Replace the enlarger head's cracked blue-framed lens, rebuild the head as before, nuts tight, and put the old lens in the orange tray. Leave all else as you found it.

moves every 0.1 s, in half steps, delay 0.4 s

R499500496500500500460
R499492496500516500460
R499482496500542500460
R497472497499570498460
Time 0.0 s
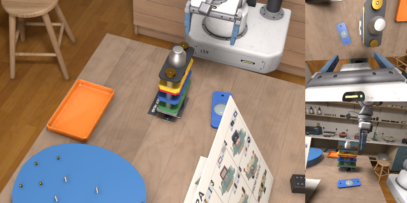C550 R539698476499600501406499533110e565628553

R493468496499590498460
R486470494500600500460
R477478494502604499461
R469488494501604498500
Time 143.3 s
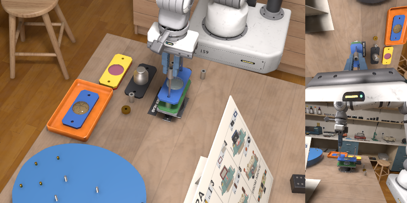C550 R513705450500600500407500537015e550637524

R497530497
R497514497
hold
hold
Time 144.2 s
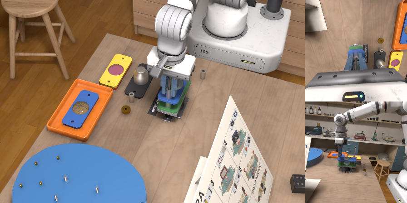C550 R513723450500600500407500536015e548639520

hold
R498492494
R498480494
R499458496
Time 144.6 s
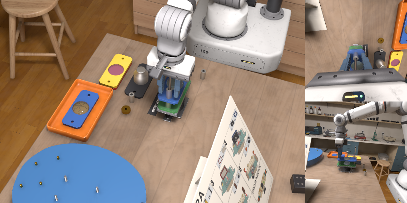C550 R513723450500600500407500536032e548639520

R497436497
R496418495
R498412494
R506418507
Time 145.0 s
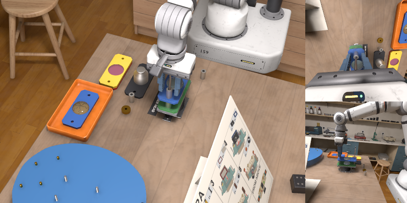C550 R513720450500600500407500536032e548639521

R520432526
R536452548
R550480567
R555504578
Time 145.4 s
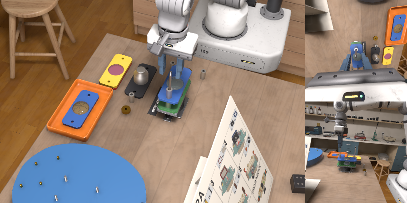C550 R513705450500600500407500537032e550637523

R556520580
R555534576
R553548570
R548560565
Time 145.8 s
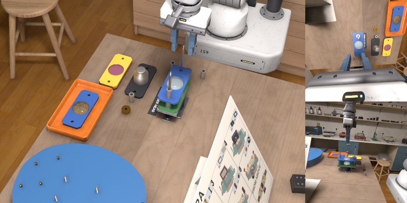C550 R521695460500600500407500537032e556632535

R542570559
R534580546
R523590531
R513598515
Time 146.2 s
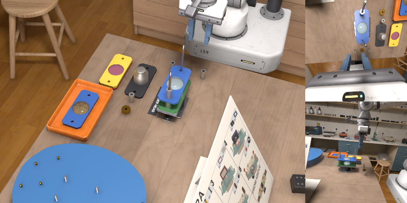C550 R534704480500600500407500536032e564628552

R505598503
R499584496
R498560494
R499534496
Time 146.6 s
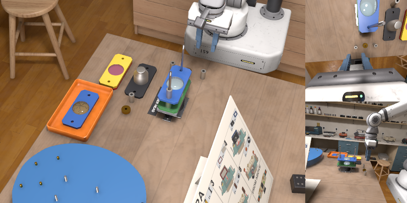C550 R541722490500600500407500536032e567627560

R499514498
hold
hold
hold
